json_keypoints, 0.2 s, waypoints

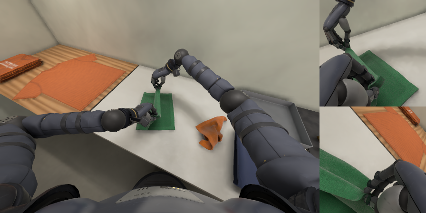R 636 11 120, 0 6 -100, 11 99 6, 0, tips 17 42 123, 24 56 126, 5 57 126, -13 50 122, -28 52 110. L 408 24 119, 6 -41 -91, -94 29 -19, 0, tips 15 -46 121, 17 -60 126, 3 -56 124, -13 -51 122, -28 -54 109. Base. Head 0 52. Camera 126 0 567, 62 0 -78, 0 -100 0
{"right": {"points": [635.7, 3.6, 240.0, 635.1, 0.7, 119.6, 637.3, 20.6, 120.8], "thumb": [17.3, 42.0, 123.2], "index": [24.2, 55.9, 125.6], "middle": [5.1, 57.1, 126.1], "ring": [-12.5, 49.5, 122.0], "little": [-27.5, 52.1, 109.7]}, "left": {"points": [401.1, 73.4, 227.9, 398.7, 27.4, 116.6, 417.5, 21.6, 120.4], "thumb": [14.8, -45.8, 120.9], "index": [16.7, -59.7, 125.7], "middle": [3.1, -55.7, 124.2], "ring": [-12.6, -51.3, 122.0], "little": [-28.0, -53.8, 109.2]}, "base": [0.0, 0.0, 0.000], "head": [0.000, 0.901]}

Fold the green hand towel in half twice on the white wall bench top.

{"right": {"points": [636.2, 19.2, 251.9, 635.7, 16.4, 131.5, 637.9, 36.3, 132.7], "thumb": [19.9, 73.8, 105.9], "index": [19.7, 37.1, 117.1], "middle": [4.6, 46.2, 120.9], "ring": [-12.5, 50.1, 121.9], "little": [-27.4, 52.7, 109.7]}, "left": {"points": [401.2, 93.5, 235.8, 398.8, 41.4, 127.3, 417.5, 35.8, 131.4], "thumb": [19.1, -70.0, 107.6], "index": [19.4, -37.8, 116.7], "middle": [4.3, -47.8, 120.3], "little": [-27.9, -53.8, 109.2]}}
